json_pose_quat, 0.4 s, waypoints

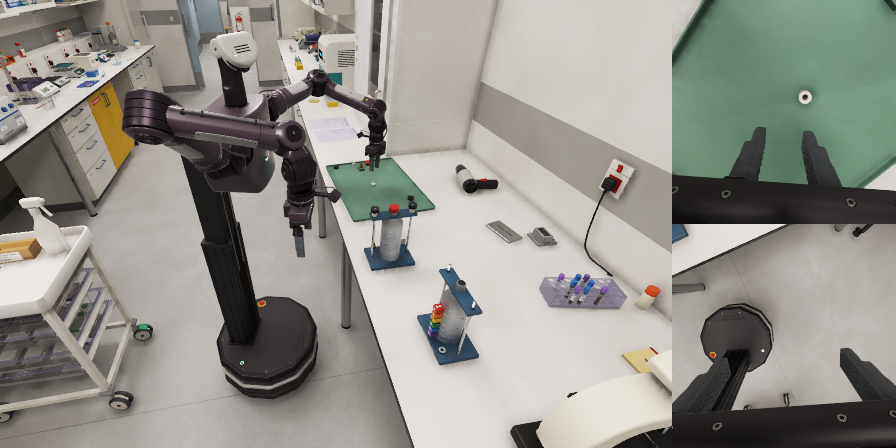R 323 -377 314, 0 0 -100, 0 -100 0, 110. L 523 426 129, -1 0 -100, 57 82 0, 36. Base. Camera 479 -1102 901, -8 80 -59, 100 9 -1
{"right": {"position": [0.323, -0.377, 0.314], "rotation": [0.000, -1.000, 0.000, 0.001], "gripper": 0.110}, "left": {"position": [0.523, 0.426, 0.129], "rotation": [0.003, -0.296, -0.955, 0.001], "gripper": 0.036}, "base": [0.000, 0.000, 0.000]}

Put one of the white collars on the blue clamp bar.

{"right": {"position": [0.324, -0.377, 0.314], "rotation": [0.000, -1.000, 0.000, 0.002]}, "left": {"position": [0.524, 0.464, 0.068], "rotation": [0.002, -0.296, -0.955, 0.000]}}
